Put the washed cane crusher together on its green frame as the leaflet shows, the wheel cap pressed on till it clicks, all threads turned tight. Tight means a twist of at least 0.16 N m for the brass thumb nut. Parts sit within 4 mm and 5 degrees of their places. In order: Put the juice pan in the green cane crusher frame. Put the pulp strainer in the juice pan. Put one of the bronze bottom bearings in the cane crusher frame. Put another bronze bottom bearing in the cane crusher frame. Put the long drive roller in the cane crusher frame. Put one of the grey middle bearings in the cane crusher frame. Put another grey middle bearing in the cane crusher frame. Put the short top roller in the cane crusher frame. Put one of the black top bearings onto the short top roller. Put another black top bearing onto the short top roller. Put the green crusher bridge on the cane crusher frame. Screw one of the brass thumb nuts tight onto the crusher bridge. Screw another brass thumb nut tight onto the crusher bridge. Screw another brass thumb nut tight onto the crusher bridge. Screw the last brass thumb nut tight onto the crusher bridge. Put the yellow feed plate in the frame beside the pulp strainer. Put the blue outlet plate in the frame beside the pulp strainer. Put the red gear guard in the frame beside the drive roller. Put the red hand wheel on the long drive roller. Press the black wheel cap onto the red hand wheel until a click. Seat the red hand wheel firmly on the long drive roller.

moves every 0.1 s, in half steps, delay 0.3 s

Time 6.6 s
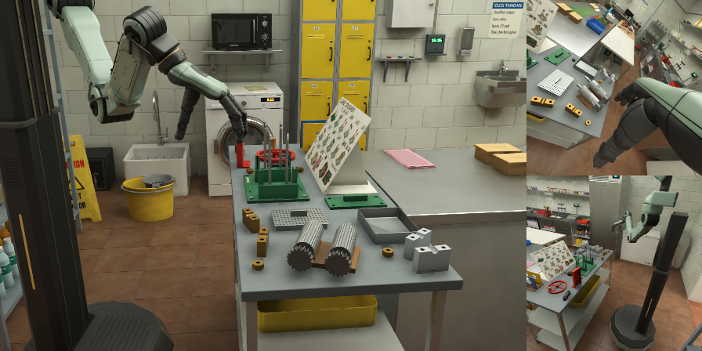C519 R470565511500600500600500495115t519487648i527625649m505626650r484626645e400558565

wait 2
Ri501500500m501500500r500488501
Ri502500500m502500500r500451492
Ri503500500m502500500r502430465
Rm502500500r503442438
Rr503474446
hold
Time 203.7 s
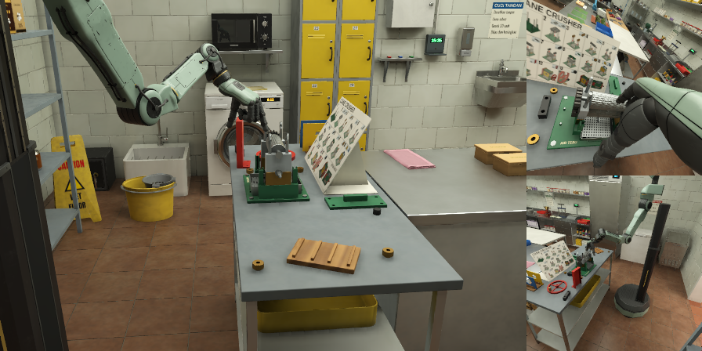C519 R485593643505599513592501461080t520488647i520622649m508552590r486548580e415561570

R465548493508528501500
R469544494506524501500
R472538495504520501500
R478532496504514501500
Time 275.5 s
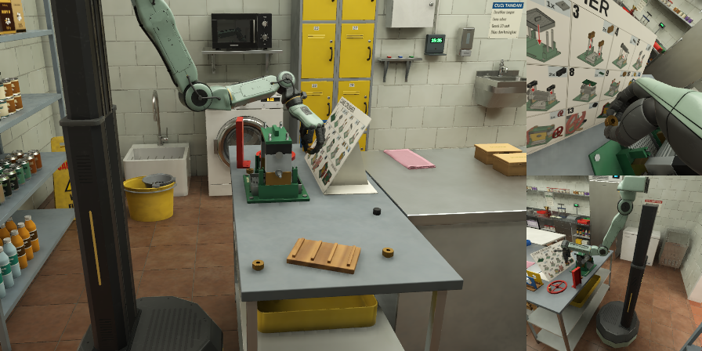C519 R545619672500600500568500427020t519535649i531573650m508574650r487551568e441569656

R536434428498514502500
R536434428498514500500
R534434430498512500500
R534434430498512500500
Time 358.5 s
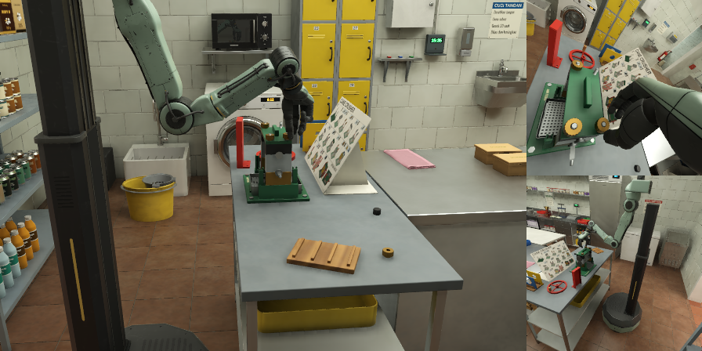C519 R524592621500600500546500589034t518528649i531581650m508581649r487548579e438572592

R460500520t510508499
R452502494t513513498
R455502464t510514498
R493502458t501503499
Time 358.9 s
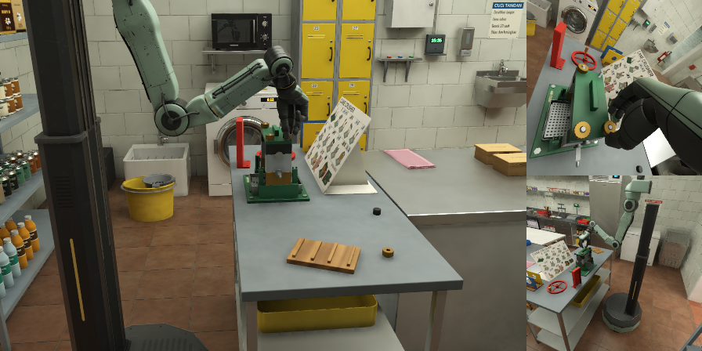C519 R519591623501600500546500589040t513522649i531582650m508581649r487548579e434573593

R530502466t498496501
R548502465t497494501m499493499
R550502470t497496501m499490498
R539502509i499493499m499492498
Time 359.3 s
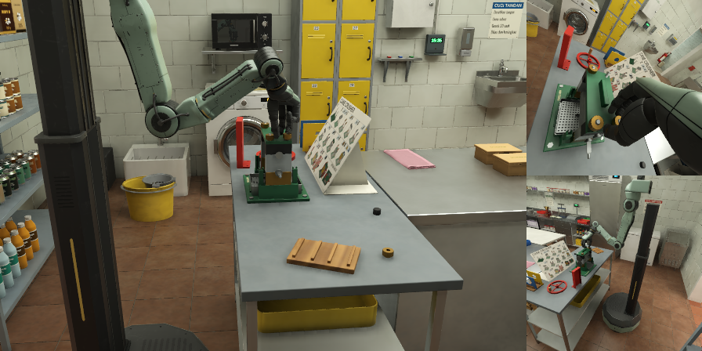C519 R514591618501600501545499589030t523536647i530582650m509589651r487548579e428575591

R523502546i498489499m500499500
R498500548i499495499m500502500
R475498530i499500500
R466498523i500502500
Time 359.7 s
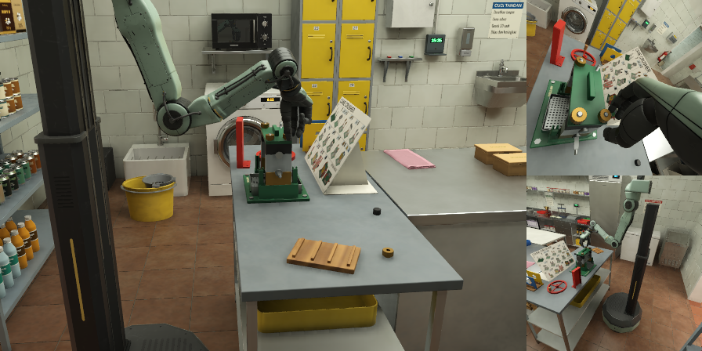C519 R524592619500600500545500589030t520531649i531581650m508579649r487548579e437572592

R463500518t508507500
R455502493t510511499
R457500465t507512498
R491500458t501504499
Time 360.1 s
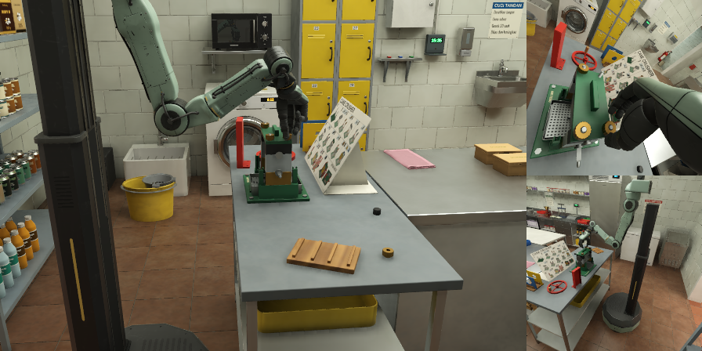C519 R518592623500600500546500589039t516523649i530581650m508581649r487548579e432574593

R530502466t499499500m500499500
R550502466m500493499
R552502470t498498501m499490498
R541502507i499493499m500492498
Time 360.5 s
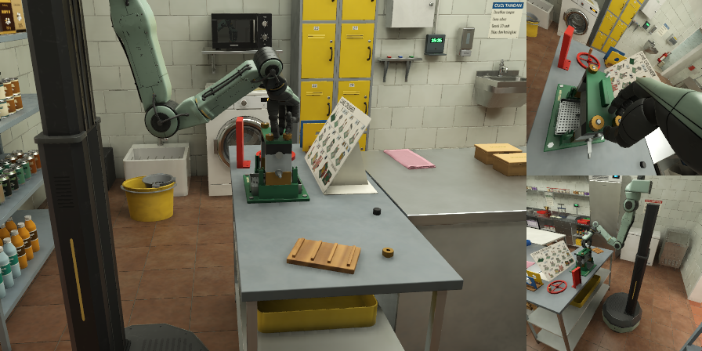C519 R514592618501600501545499589033t522534648i530582650m509589651r487548579e428575591

R523500546i499490499m500499500
R496498550
R475498530i499500500m500502501
R466500521i500501500
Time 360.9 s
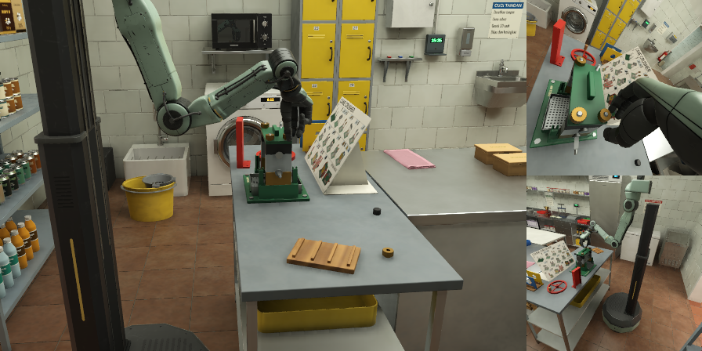C519 R524592619500600500545500589030t519531649i531581650m508579649r487548579e437572591

R463500518t509506499m500501500
R455502493t511511499
R457500465t508512498
R492500460t501503500
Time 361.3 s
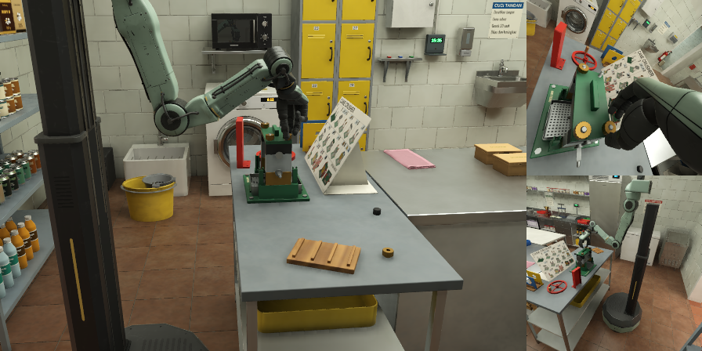C519 R518592623500600500546500589039t515523649i531581650m508581650r487548579e432574593

R530502466t499499501
R548502465t498497501m499493499
R550502470t498498500m498490498
R541502507m499491498
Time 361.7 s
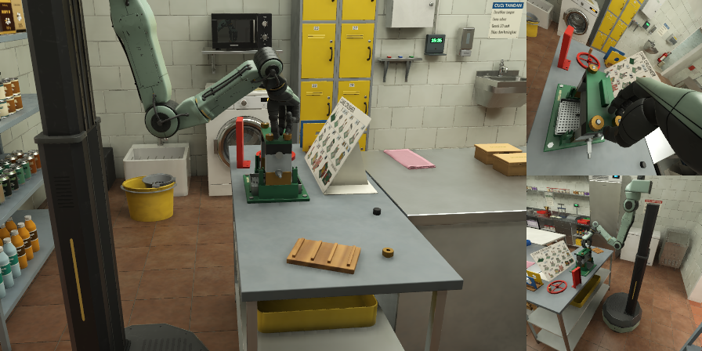C519 R516592618501600501545499589034t521532649i531581650m509589652r487548579e430574591

R525500545i497490498m500499499
R498498546i499496499m500502500
R475498530i500499500
R466500523t503503500i501501501
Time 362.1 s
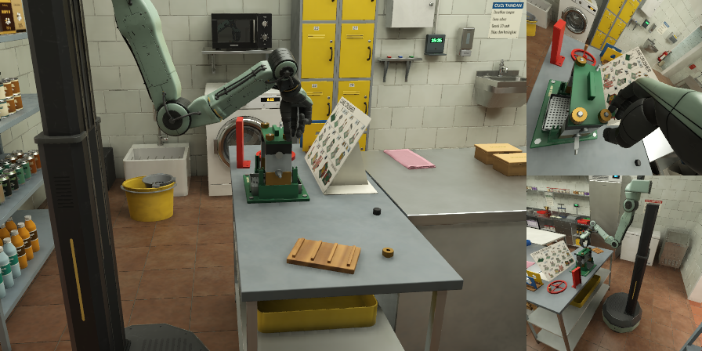C519 R523592617500600501545500589031t520531649i531582650m508579650r487548579e436573591

R463500518t508506500
R452502494t512510500i500501500
R453500466t510513499
R490500460t502504499
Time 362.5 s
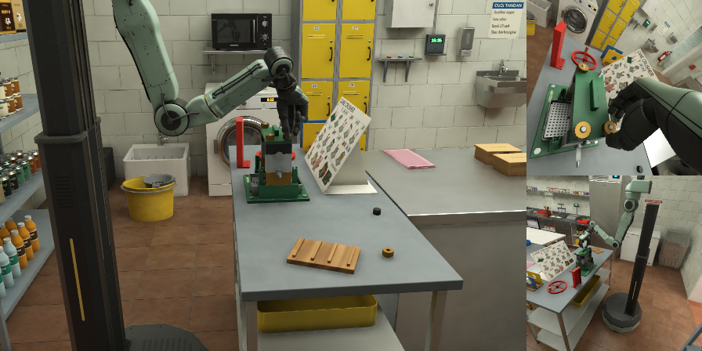C519 R520592623501600500546500589040t510522649i531581650m508581650r487548579e434573592

R530502466t499499500
R550502466t498497500i500499500m500493499
R550502468m499490498
R521504497t499499500m500491497
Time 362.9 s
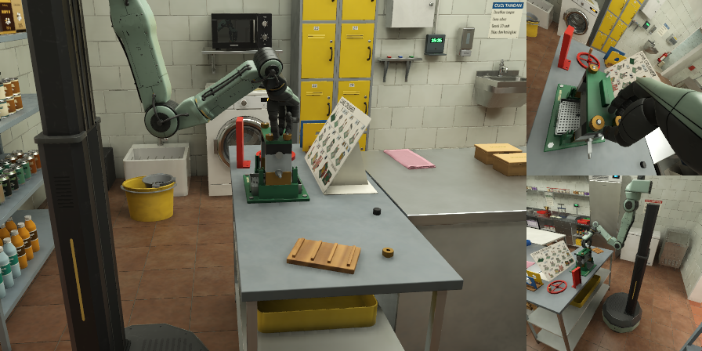C519 R515592618501600501545499589034t522533648i531582650m509590652r487548579e430574591

R491506529i498490498m500498499
R483502530i498491498m500501500
R490500514i499494499m500502501
Ri500500501m500502501
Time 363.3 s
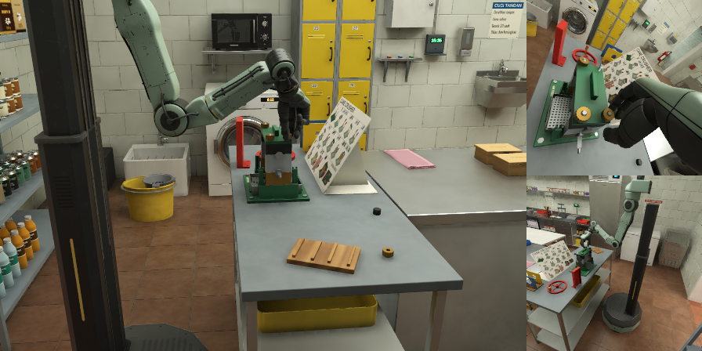C519 R521593616500600501545499589032t520531648i531585651m508579649r487548579e435573591

hold
Ri501503500
hold
Rt499503500i500495500m500496500
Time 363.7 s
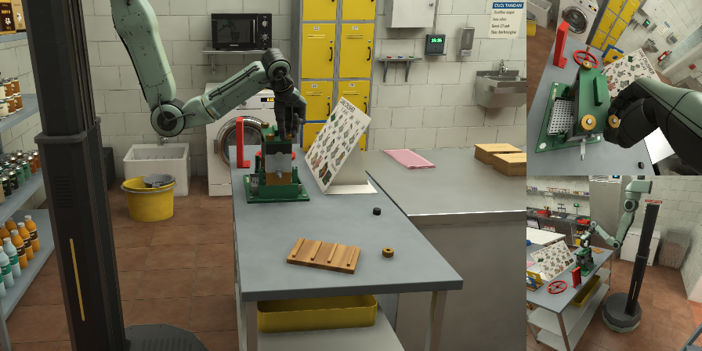C519 R519593619500600500546500589031t520531648i530580650m508581650r487548579e432574592

Rt499504500i500496500m500495500
Rt500504500i500496500m500495500
Rt500504500i500495500m500495500
Rt500499500m500494500
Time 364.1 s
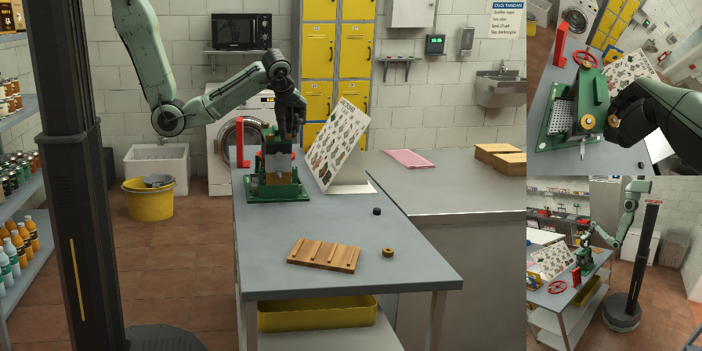C519 R519593619500600500546500589027t519532648i531578650m508579650r487548579e432574592

Rt500501500i500499500m500499500
R500500500t501513497i499495498m500494497r500500499
Rt503527491i498489496m499489494r500500496
Rt504536486i497484494m499484492
